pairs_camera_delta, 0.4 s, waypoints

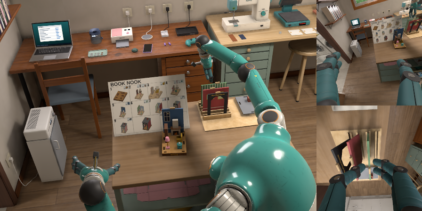R 288 -150 1982, 26 76 60, -11 -59 80, 17, tips 0 -18 146, 12 16 147, -12 17 147. L -216 203 1237, -13 -18 98, 98 13 15, 126, tips 0 75 145, 12 -74 147, -12 -74 147. Base. Camera 2152, -7 -80 -59

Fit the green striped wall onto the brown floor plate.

R: position x=+9 y=+34 z=+26 rotation rx=-0.3 ry=-0.2 rz=+0.3 grip=+1 thumb thumb_x=+0 thumb_y=+0 thumb_z=+0 index index_x=+0 index_y=+0 index_z=+0 middle middle_x=+0 middle_y=+0 middle_z=+0 | L: position x=+0 y=+0 z=+0
